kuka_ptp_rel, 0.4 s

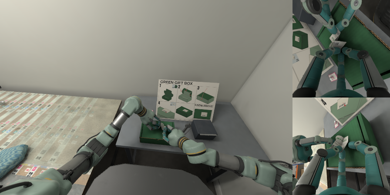R joints 40 43 -80 126 15 -65 -97, 476 -75 99, 72 44 -54, -47 -25 -84, 12, tips 0 -6 146, 26 15 147, -4 5 144. L joints 37 9 -32 89 91 -110 58, 513 -21 86, 3 -58 -81, -94 25 -22, 6, tips 0 11 147, 9 -6 147, -8 -5 147. Torso joints 418. Base. Head 6 41. Camera 109 7 681, 75 8 -66, 10 -99 0

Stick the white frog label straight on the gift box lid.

R: PTP_REL {A1 -0.08, A2 0.06, A3 0.01, A4 0.12, A5 -0.10, A6 -0.05, A7 0.04}
R: GRIP(9.1)
L: PTP_REL {A1 2.26, A2 4.86, A3 0.18, A4 3.18, A5 6.64, A6 -2.58, A7 3.06}
L: GRIP(11.5)
L: SET_thumb({thumb_x 0.0, thumb_y -3.2, thumb_z -1.1})
L: SET_middle({middle_x 0.1, middle_y 0.2, middle_z -0.8})
